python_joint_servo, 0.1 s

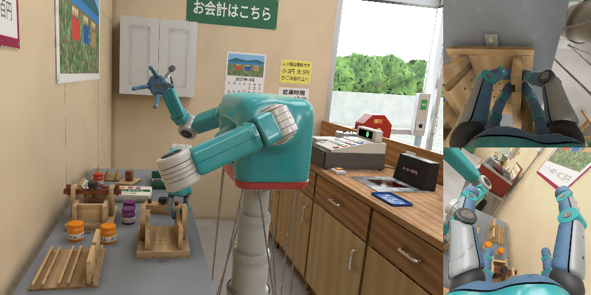R joints 38 53 1 124 114 -55 79, 392 -156 1277, 21 98 -7, 97 -21 -13, 126, tips 0 -73 123, 72 0 123, 0 72 123, -72 0 123. L joints 64 30 -80 119 -116 89 -33, 296 70 856, 2 1 -100, -70 -71 -2, 17, tips 0 14 123, 16 0 123, 0 -16 123, -15 0 123. Torso joints 481. Base. Camera 388 1289 1332, -18 -97 -19, -98 17 6
right.servo_j([0.665, 0.930, 0.014, 2.163, 1.993, -0.956, 1.378])
right.gripper.move(0.126)
right.move_thumb(0.000, -0.073, 0.123)
right.move_index(0.072, 0.000, 0.123)
right.move_middle(0.000, 0.072, 0.123)
right.move_ring(-0.072, 0.000, 0.123)
left.servo_j([1.113, 0.516, -1.397, 2.075, -2.029, 1.555, -0.584])
left.gripper.move(0.017)
left.move_thumb(0.000, 0.014, 0.123)
left.move_index(0.016, 0.000, 0.123)
left.move_middle(0.000, -0.016, 0.123)
left.move_ring(-0.015, 0.000, 0.123)
torso.move(0.481)
base.move(0.000, 0.000, 0.000)

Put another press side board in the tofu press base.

left.gripper.move(0.018)
left.move_thumb(0.000, 0.016, 0.123)
left.move_index(0.017, 0.000, 0.123)
left.move_middle(0.000, -0.018, 0.123)
left.move_ring(-0.016, 0.000, 0.123)
